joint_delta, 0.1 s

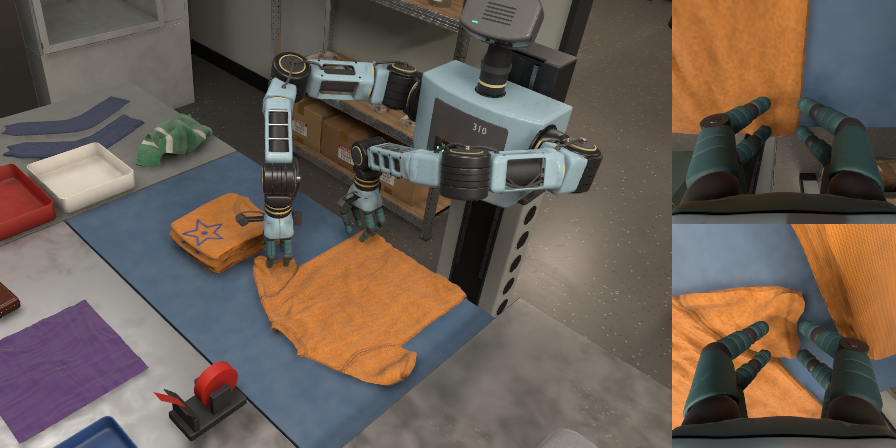R joints 101 40 -115 92 -83 75 -6, 498 -203 40, -4 -6 -100, -56 -82 7, 30, tips 18 -23 131, 19 23 132, -19 23 131, -19 -23 132. L joints 100 -16 -108 94 -82 69 17, 272 -146 32, 0 0 -100, 0 -100 0, 28, tips 18 22 131, 19 -22 131, -19 -22 131, -19 22 131. Torso joints 637. Base. Camera 1254 651 994, -59 -53 -60, -70 71 7

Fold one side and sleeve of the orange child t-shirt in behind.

R487504497499491482498502t500499500i500501499m500500500r500499499 L493497490499493492502501t500500500i500499500m500500500r500500500 B500500500
